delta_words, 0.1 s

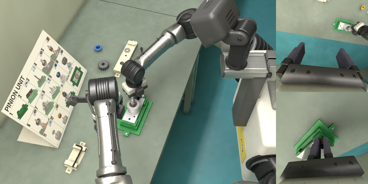R -88 1215 800, 0 100 0, 83 0 56, 12. L -143 886 501, -4 100 8, 34 -6 94, 94. Base. Camera 1285, -5 83 56, 100 6 0

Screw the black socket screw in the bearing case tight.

R right 7 away 2 cw 28 close 12 L right 0
